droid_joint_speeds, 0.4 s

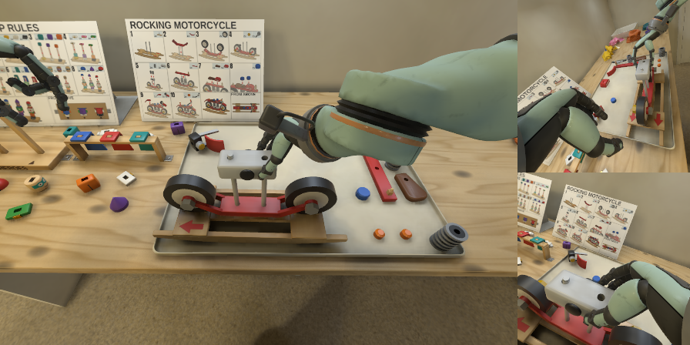R joints 136 63 -100 128 -127 59 -73, 493 -7 193, -2 50 -87, 100 -6 -6, 38, tips 12 13 106, 21 64 106, 3 65 105. L joints 103 99 -62 96 164 -92 15, 500 299 286, -25 -24 -94, -71 71 0, 22, tips 13 -15 104, 12 -63 105, 6 -36 62. Torso joints 115. Base. Head 0 31. Camera 245 1 450, 66 0 -75, 0 -100 0

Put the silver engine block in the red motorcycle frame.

[-0.27, -0.13, -0.11, 0.07, -0.53, 0.01, 0.34, 0.71, 0.000, 0.000, 0.000, 0.000, 0.000, 0.000, 0.000, 0.000, 0.000, 0.00, 0.00, 0.00, 0.00, 0.00, 0.00, 0.00, 0.72, 0.000, 0.000, 0.000, 0.000, 0.000, 0.000, 0.000, 0.000, 0.000, 0.000, 0.000, 0.000, 0.000, 0.00, 0.00]
